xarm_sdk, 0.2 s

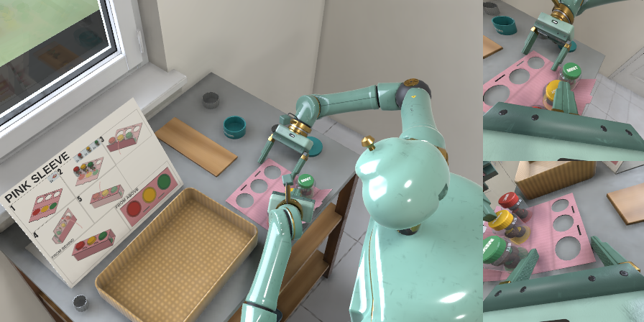R 467 -359 18, 25 78 -57, 94 -34 -4, 102. L 379 -247 78, 7 -84 -53, -100 -7 -1, 0. Base. Camera 243 558 1189, 22 -60 -77, -94 -34 -1
right.set_servo_cartesian([466.6, -359.4, 17.6, -175.6, -54.9, 66.8])
right.set_gripper_position(788)
left.set_servo_cartesian([379.1, -246.5, 78.2, -179.4, -57.7, -86.3])
left.set_gripper_position(0)
base.move(0.0, 0.0, 0.0)

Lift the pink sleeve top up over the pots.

right.set_servo_cartesian([464.7, -358.9, 17.6, -172.5, -54.6, 64.2])
left.set_servo_cartesian([380.1, -246.4, 64.2, -180.4, -55.6, -85.2])
